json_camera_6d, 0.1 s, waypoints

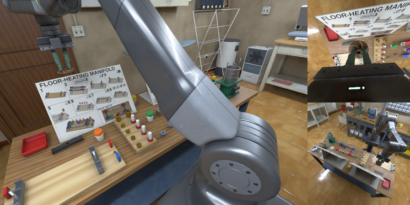R -371 -150 609, 4 85 52, 85 -31 44, 21. Base. Camera 1297, -4 -85 -52
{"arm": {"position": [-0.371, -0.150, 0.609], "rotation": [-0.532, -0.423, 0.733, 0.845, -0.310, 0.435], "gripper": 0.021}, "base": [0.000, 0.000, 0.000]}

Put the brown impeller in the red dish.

{"arm": {"position": [-0.371, -0.150, 0.609], "rotation": [-0.532, -0.419, 0.736, 0.845, -0.310, 0.435], "gripper": 0.000}, "base": [0.021, 0.100, -0.013]}
